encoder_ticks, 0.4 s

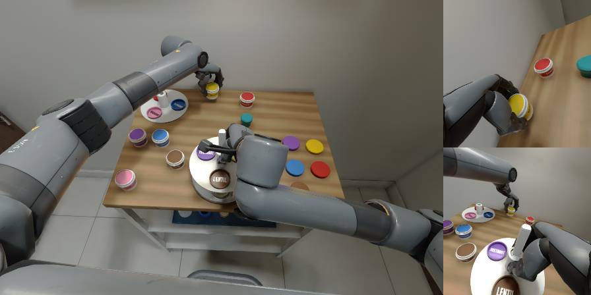R joints 32 38 -66 135 5 -89 101, 431 31 126, 8 38 -92, 99 -16 2, 26, tips 17 24 123, 25 68 125, 6 66 125, -14 43 56. L joints 61 29 -53 55 69 -48 -9, 755 107 54, 1 0 -100, -78 63 -1, 40, tips 16 -19 123, 26 -77 125, 6 -75 124, -13 -41 63. Torso joints 696. Base. Head 5 55. Camera 122 7 590, 57 5 -82, 9 -100 0
2407,2477,1301,3589,2100,1038,3192,26,17,24,123,25,68,125,6,66,125,-14,43,56,2738,2379,1442,2677,2837,1497,1947,40,16,-19,123,26,-77,125,6,-75,124,-13,-41,63,696,0,0,2048,2110,2674

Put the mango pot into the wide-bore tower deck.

2408,2481,1314,3604,2111,1026,3187,35,17,18,123,27,74,125,6,74,125,-14,42,58,2717,2462,1491,2822,2944,1395,1781,25,19,-47,115,24,-58,121,6,-61,120,-13,-41,59,696,0,0,2048,2108,2673
